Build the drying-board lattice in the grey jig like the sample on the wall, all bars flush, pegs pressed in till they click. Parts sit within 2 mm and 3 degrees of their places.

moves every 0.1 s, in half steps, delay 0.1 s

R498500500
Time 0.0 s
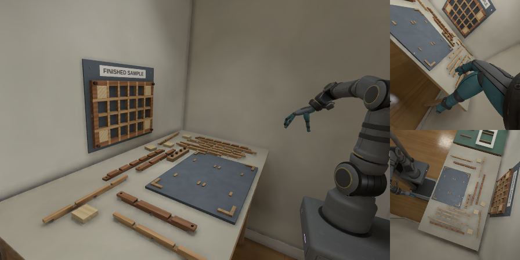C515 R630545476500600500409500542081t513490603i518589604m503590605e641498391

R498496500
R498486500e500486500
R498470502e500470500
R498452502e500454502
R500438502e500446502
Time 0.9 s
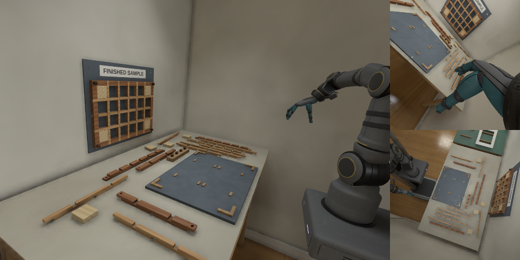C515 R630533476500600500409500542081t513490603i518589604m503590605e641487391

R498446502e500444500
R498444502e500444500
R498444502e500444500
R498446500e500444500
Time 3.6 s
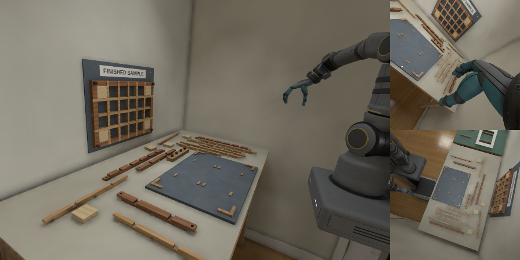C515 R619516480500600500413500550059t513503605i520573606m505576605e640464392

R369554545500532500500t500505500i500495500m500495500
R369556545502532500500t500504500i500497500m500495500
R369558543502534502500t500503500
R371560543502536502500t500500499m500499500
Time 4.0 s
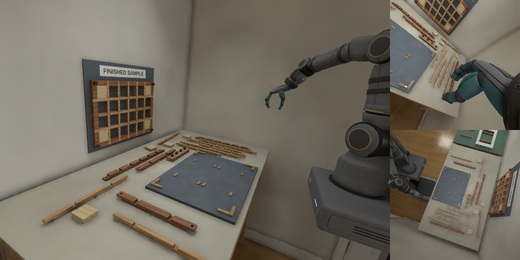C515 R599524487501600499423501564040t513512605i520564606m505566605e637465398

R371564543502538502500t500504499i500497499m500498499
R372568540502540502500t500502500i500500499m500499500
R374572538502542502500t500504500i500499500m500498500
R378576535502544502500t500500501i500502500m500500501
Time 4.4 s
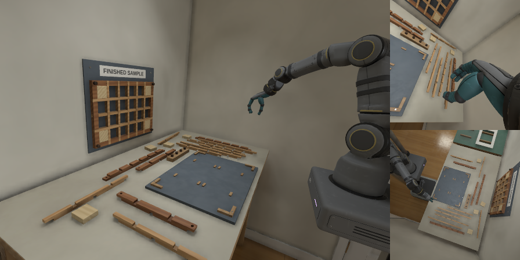C515 R579535494501600499438501578035t513515604i520561605m505563605e630468408

R383580533502548500500
R391584528504548499500t500499500i500501500
R402584522504550499500
R415584516504550499500
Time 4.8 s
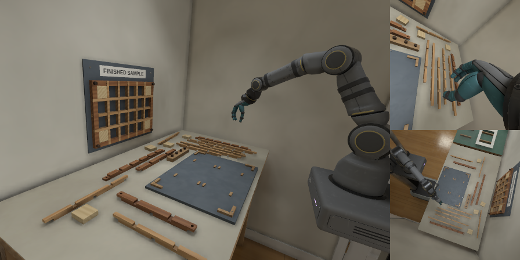C515 R560547499500600498460502592035t513515605i520563605m505563606e615475416

R431584512504550499500m500500499
R442584506502550500500
R458586500502550500500
R469586492502550500500
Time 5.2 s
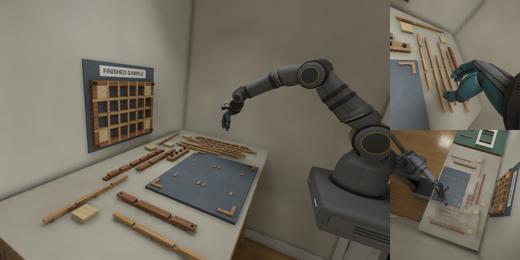C515 R548561502500600499486501599035t513515604i520563605m505563605e599487418

R484586486502550500500
R495584480502550500500
R510584474502550500500
R522582469502550500500
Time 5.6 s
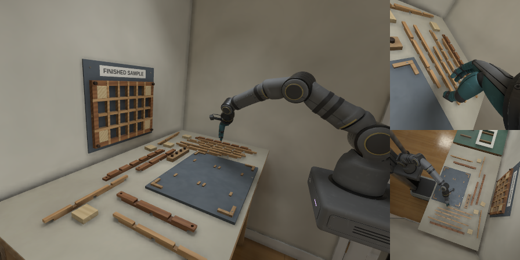C515 R544575500500600499514501599035t513515604i520563605m505563605e589499417

R528574468500544500500
R530560471500536500500
R523538481500524500500
hold
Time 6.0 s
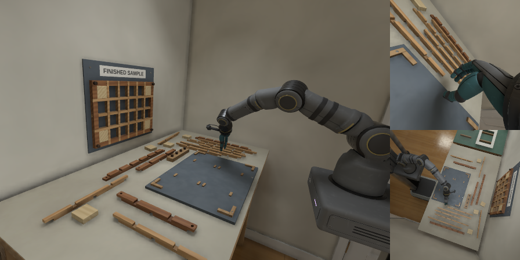C515 R548587495500600500539500592035t513515604i520563605m505563605e584506414

R505508495
hold
hold
hold
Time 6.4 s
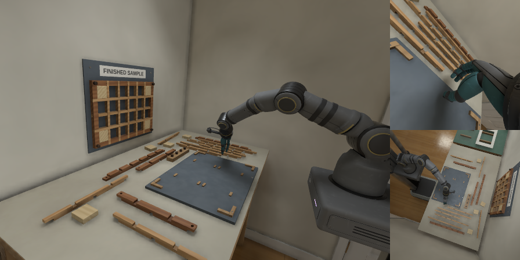C515 R549590494500600500544500590035t513515604i520563605m505563605e583507414

B501497500
B503489500
B506477500
B510465500
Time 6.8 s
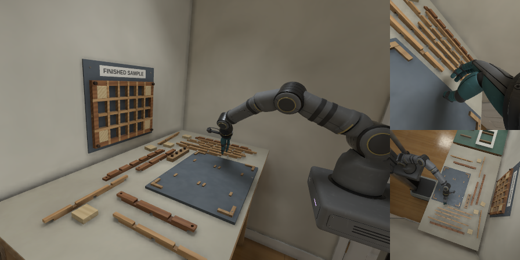C515 R549590495500600500544500590035t513515604i520563605m505563605e583507416

B513455500
B515446500
B517440499
B518437499
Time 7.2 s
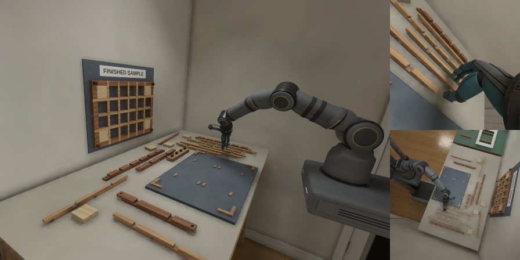C515 R552590513500600500544500590035t513515604i520563605m505563605e586507434

B518437500
B518439500
B516443500
B514450500
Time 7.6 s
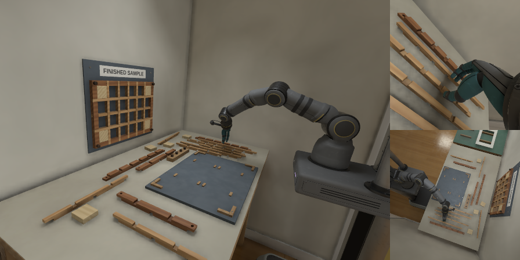C515 R557590541500600500544500590035t513515604i520563605m505563605e590507461

B511459500
B509470499
B505482500
hold
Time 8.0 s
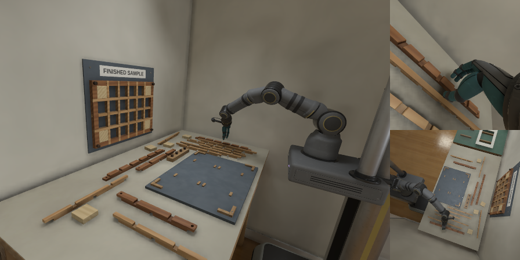C515 R560590559500600499544501590035t513515604i520563605m505563605e594507479

hold
hold
hold
hold
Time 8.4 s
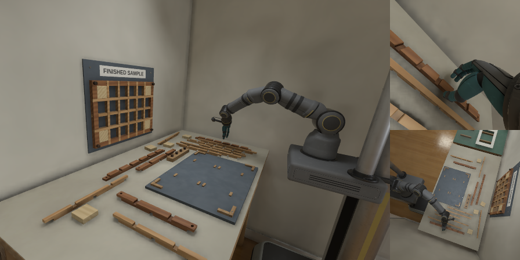C515 R560590560500600500544500590035t513515604i520563605m505563605e594507481

R508524511
R511548521t500502500i500498500m500498500
R513556520t500504500
R508550513t500502500
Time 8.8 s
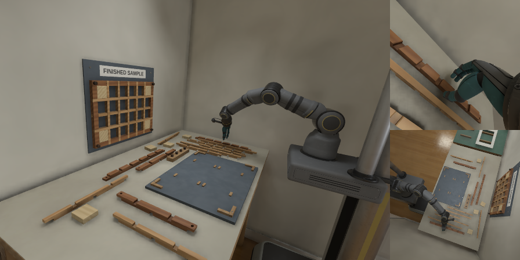C515 R561593562500600500544500590035t513516604i520563605m505563605e594509482

R503538504t500504500i500496500m500496500
R500530500t500504500i500496500m500496500
R500520500i500496500m500496500
Rt500504500i500496500m500496500
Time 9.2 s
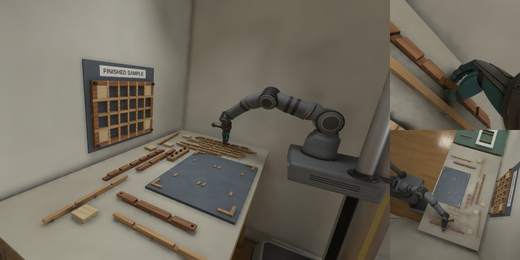C515 R562600563500600500544500590027t513520604i520559605m505559605e593514484

Rt500504500i500496500m500496500
Rt500504500i500496500m500496500
Rt500499500i500499500m501500500
Rt500505498i500498499m500498499
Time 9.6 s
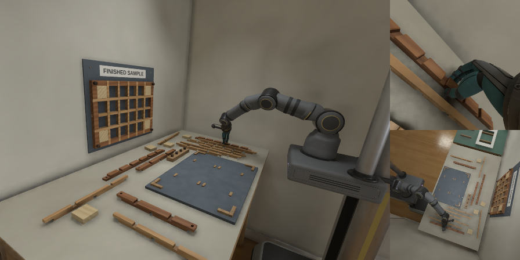C515 R562601563500600500544500590020t513523605i520555605m505555605e593514484

Rt501512496i499495498m500495498
Rt501516495i499493498m499493497
hold
Ri499493498
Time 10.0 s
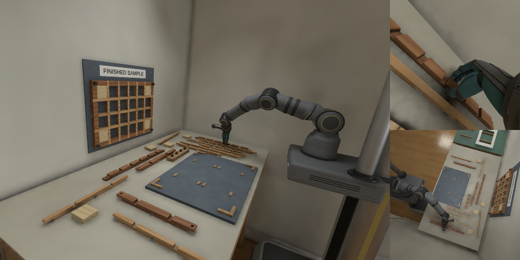C515 R562602563500600500544500590017t513525604i520555605m505555605e593514484

R500484500
R500458500
R496432484500492500500
R486418458500482500500
R477428424500468498500
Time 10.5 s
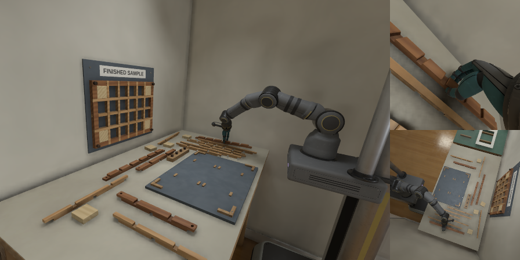C515 R562597563500600500543500590017t513525604i520555605m505554604e593511483

R471450397500460498500
R471474381500454498500
R472488373500452500500
R476496370500450500500
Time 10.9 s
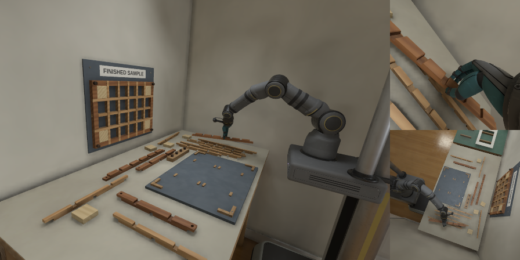C515 R558587549500600500525500597017t513525604i520555605m505555604e595498471

R479498368500450500500
R483500365498450500500
R485500365498450500500
R489500364498450498500
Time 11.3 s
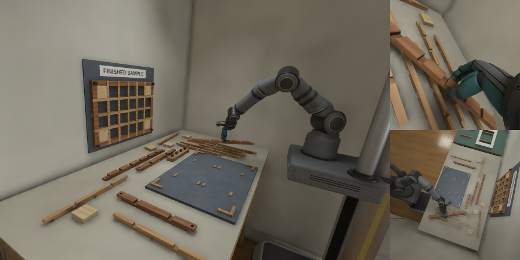C515 R554587528500600501497499600017t513525604i520555605m505554604e598490457

R493500364500450498500
R496500361500450498500
R502500358500450500500
R506500358498450500500
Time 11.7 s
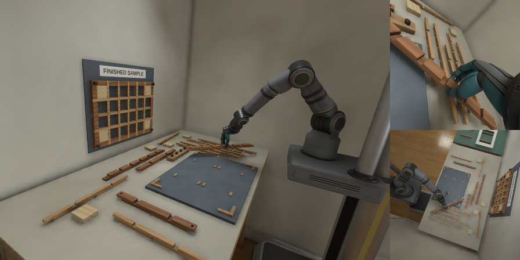C515 R552587505500600501469499595017t513525604i520555605m505554604e604485444

R508500355498450500500
R512500355498450500500
R514500355500452500500
R518500356500452500500
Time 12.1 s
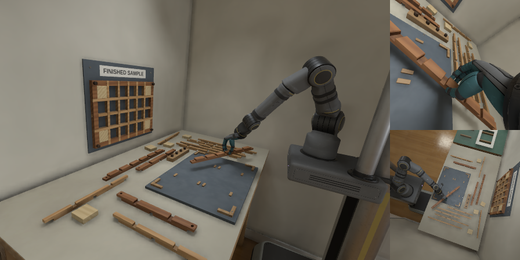C515 R553587482500600501444499583017t513525604i520555605m505554604e613482431

R520500356500452498500
R524504357500452498500
R526508357498454498500
R526514371498458500500
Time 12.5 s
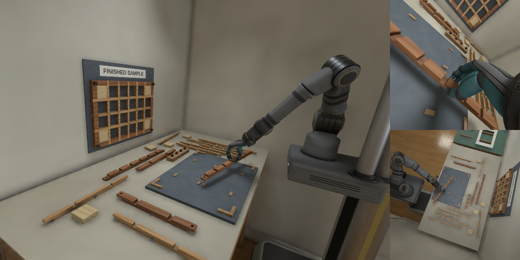C515 R556587458500600501424499564017t513525604i520555605m505554604e624481420

R525520393498466500500
R518524425500474500500
R512524456
R505520479
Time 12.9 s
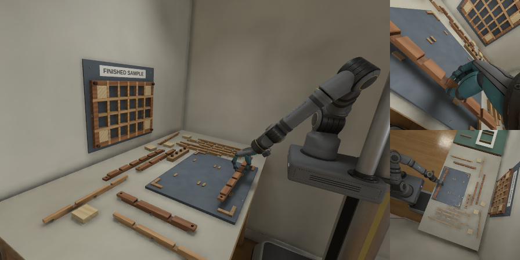C515 R560590439500600501412499547017t513525604i520555605m505554604e633484413

hold
R500504500498498500500
hold
hold
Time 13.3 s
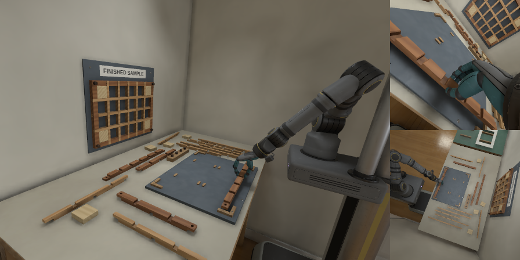C515 R560593436500600501410499544017t513525604i520555605m505554604e633486410

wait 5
R499498504
hold
hold
hold
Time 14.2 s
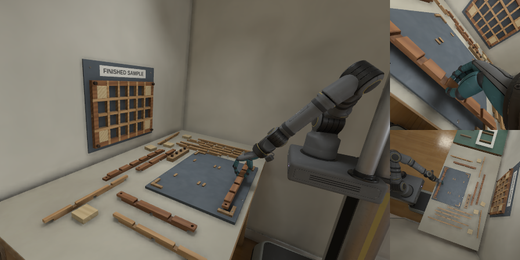C515 R560592436500600500410500544017t513525604i520555605m505554604e633486410

hold
R501498506
R499498510498500502500
R499508508502500502500
R499520504506500499500
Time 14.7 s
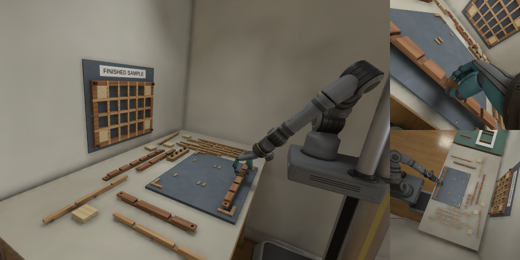C515 R560592437499600500410499544017t513525604i520555605m505554604e633486410

R498524498
R495518495
R498514498496500503500
R500512500491500505500e502520484
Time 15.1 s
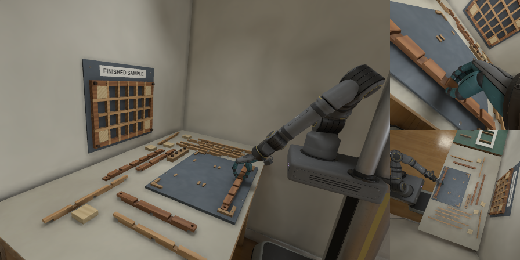C515 R560596437500600503410499544017t513525604i520555605m505555604e632489408

R506508501489500506500e508520483
R512504500490500503500
R516502498
R516500498496500501500
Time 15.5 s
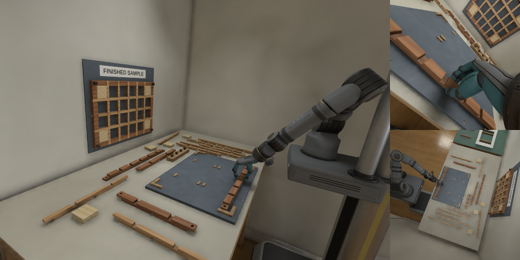C515 R561597436497600498410499544017t513525604i520555605m505555604e633492405

R512504498
R504506501
R498508502
R497506505
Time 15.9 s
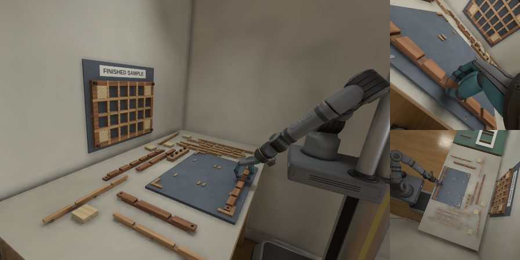C515 R562598436497600497410499544017t513525604i520555605m505555604e634493404

R497504505
hold
hold
hold
hold
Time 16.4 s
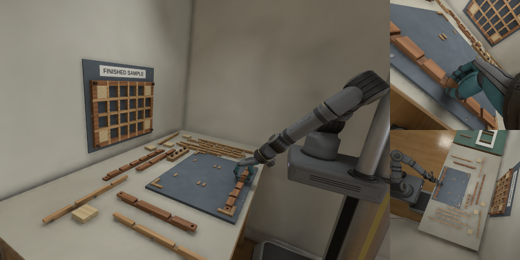C515 R562599436497600497410499544017t513525604i520555605m505555604e634494404

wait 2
R500500502t500507498i500496499m500497499
R498502502500498502500t500501500i500499500m500499500
Rt500499500i500501500m500501500
R500500502t500499500i500502500m500502500
R500496502t500499500i500503500m500503500
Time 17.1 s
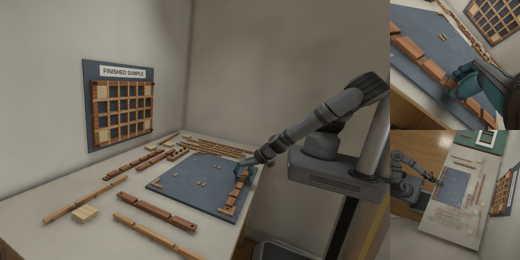C515 R562599436496600497410498543020t513523604i520556605m505555605e634494403

R501490504t500498500i500503500m500503500
R497470510500504500500
R497452521500508500500t500501500i500499500m500499500
R493450549500520500500t500501500
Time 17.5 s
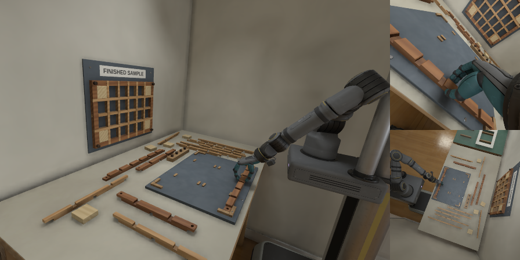C515 R562596436496600497410498544025t513521604i520559605m505559605e635493404

R489460580500532498500i500499500m500499500
R486476603500542498500t500499500
R483486611500548498500i500501500
R484494615502548498500
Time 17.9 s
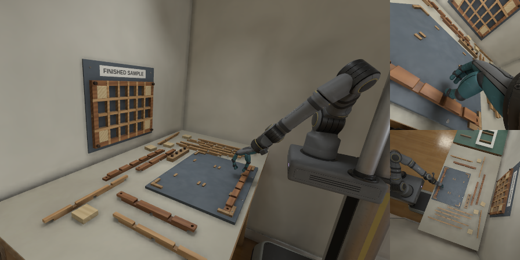C515 R560590448496600497419499559023t513522604i520557605m505557605e631485412

R484498615502548498500m500501500
R484500615502548500500
R484500615500548500500
R484500615500548500500
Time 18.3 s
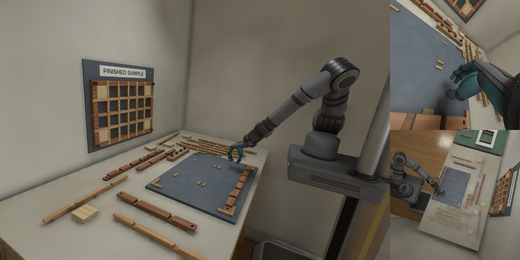C515 R557590467497600499438499578024t513521604i520558605m505558605e621484419

R484498615500548498500
R484498615502548498500e441506569
R484498615502548498500
R484498615502548500500
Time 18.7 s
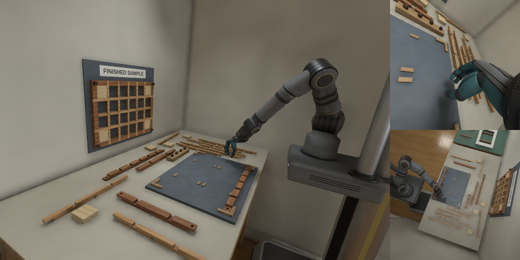C515 R555590485498600500461499592024t513521604i520558605m505558605e611485429

R484498615500548500500
R484500615500548500500
R484500615500548498500
R486500615500548498500
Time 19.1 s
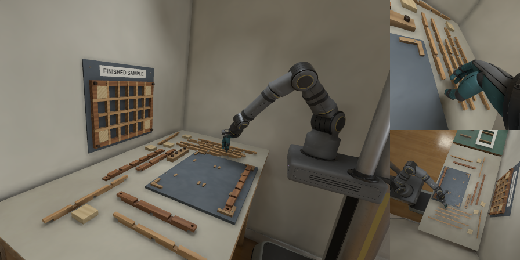C515 R552590504498600501487499599024t513521604i520558605m505558605e603487440

R486500615500548498500
R486500615500548500500
R484500615500548500500
R484502613500548500500
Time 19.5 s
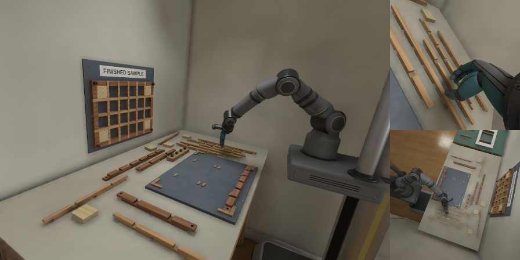C515 R550590522499600501515499599024t513521604i520558605m505558605e595494452

R483506611500546500500
R488512599500540500500
R491518580500532500500
R495520551500522500500
